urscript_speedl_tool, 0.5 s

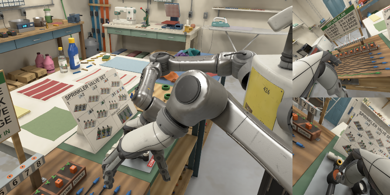R -57 655 819, 0 100 0, -85 0 52, 4, tips 16 37 134, 17 65 135, 7 49 68, -11 47 60. L -14 388 381, 0 100 0, 100 0 4, 104, tips 9 10 133, 25 -112 135, 6 -113 135, -11 -113 131. Base. Camera 1567, 0 46 89, 100 -1 0

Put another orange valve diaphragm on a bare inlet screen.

speedl(in_tool([-0.003, 0.002, -0.024, 0.00, 0.00, 0.00]), a=5) # right
rq_move(231) # right
set_thumb([-0.002, -0.005, 0.000]) # right
set_index([-0.002, 0.004, 0.000]) # right
set_middle([0.000, -0.003, 0.017]) # right
set_ring([0.000, -0.006, 0.020]) # right
speedl(in_tool([0.000, 0.000, 0.000, 0.00, 0.00, 0.00]), a=5) # left
rq_move(0) # left
set_thumb([0.000, 0.000, 0.000]) # left
set_index([0.000, 0.000, 0.000]) # left
set_middle([0.000, 0.000, 0.000]) # left
set_ring([0.000, 0.000, 0.000]) # left
set_base([0.000, 0.000, 0.000])
